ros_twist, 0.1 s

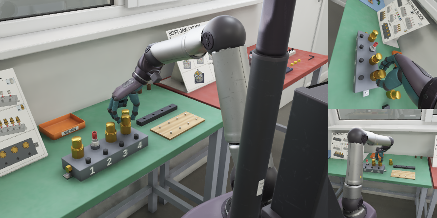R 544 119 100, 0 -2 -100, 27 96 -2, 32, tips 15 23 124, 24 71 125, 7 71 125, -10 40 66, -21 39 59. Base. Camera -397 541 644, 77 -47 -44, -51 -86 2

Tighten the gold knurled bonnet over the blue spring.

twist: {linear: {x: 0.003, y: 0.007, z: 0.001}, angular: {x: -0.03, y: 0.01, z: 1.98}}
gripper: {position: 0.033}
thumb: {thumb_x: 0.000, thumb_y: 0.000, thumb_z: 0.000}
index: {index_x: 0.000, index_y: 0.000, index_z: 0.000}
middle: {middle_x: 0.000, middle_y: 0.000, middle_z: 0.000}
ring: {ring_x: 0.000, ring_y: 0.000, ring_z: 0.000}
little: {little_x: 0.000, little_y: 0.000, little_z: 0.000}
cmd_vel: {linear: {x: 0.000, y: 0.000}, angular: {z: 0.00}}
